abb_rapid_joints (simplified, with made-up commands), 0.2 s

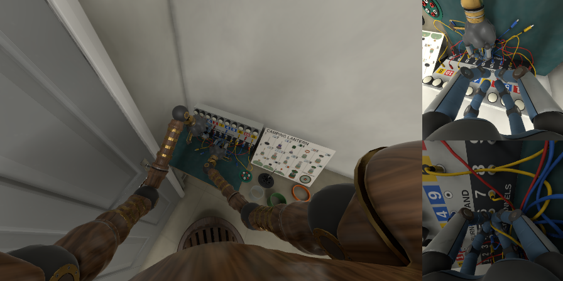R joints -17 5 -6 64 -94 -59 -25, 727 -231 63, 80 -58 -12, 35 62 -70, 0, tips 0 -14 176, 9 -2 173, 0 5 176, -10 0 174. L joints 6 25 -34 99 30 -93 -41, 690 -83 255, 22 -45 -87, -15 86 -48, 20, tips 0 20 179, 20 0 179, 0 -20 179, -20 0 179. Torso joints 548. Base. Head -10 54. Camera 104 -11 983, 57 -11 -81, -18 -98 0
T_ROB_R: MoveAbsJ [-17.1,5.4,-6.2,63.6,-94.2,-58.6,-24.5], v10, fine, tool0;
T_ROB_R: g_MoveTo 0.0;
T_ROB_R: Set_thumb [0.0,-14.1,176.1];
T_ROB_R: Set_index [8.6,-1.8,173.3];
T_ROB_R: Set_middle [0.3,4.9,175.7];
T_ROB_R: Set_ring [-9.8,0.2,173.7];
T_ROB_L: MoveAbsJ [5.7,25.2,-33.8,98.6,30.3,-92.8,-40.7], v10, fine, tool0;
T_ROB_L: g_MoveTo 19.9;
T_ROB_L: Set_thumb [0.0,19.8,178.9];
T_ROB_L: Set_index [19.8,0.5,179.0];
T_ROB_L: Set_middle [0.2,-19.7,179.2];
T_ROB_L: Set_ring [-19.5,0.0,179.0];
Set_torso [548.5];
Set_base [0.0,0.0,0.0];
Set_head [-10.5,54.3];

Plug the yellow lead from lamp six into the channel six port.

T_ROB_R: MoveAbsJ [-16.1,6.4,-5.4,62.6,-94.8,-57.2,-24.2], v40, fine, tool0;
T_ROB_R: Set_thumb [0.0,13.3,155.6];
T_ROB_R: Set_index [-25.1,0.4,143.9];
T_ROB_R: Set_middle [0.1,-35.3,138.4];
T_ROB_R: Set_ring [24.8,-0.1,144.2];
T_ROB_L: MoveAbsJ [5.6,25.4,-33.7,98.2,30.4,-92.7,-40.7], v10, fine, tool0;
T_ROB_L: g_MoveTo 19.8;
T_ROB_L: Set_thumb [0.0,20.5,179.1];
T_ROB_L: Set_index [19.7,0.7,179.2];
T_ROB_L: Set_middle [0.2,-19.6,179.2];
T_ROB_L: Set_ring [-19.4,0.0,179.0];
Set_base [0.1,-0.1,0.0];
Set_head [-10.4,54.2];
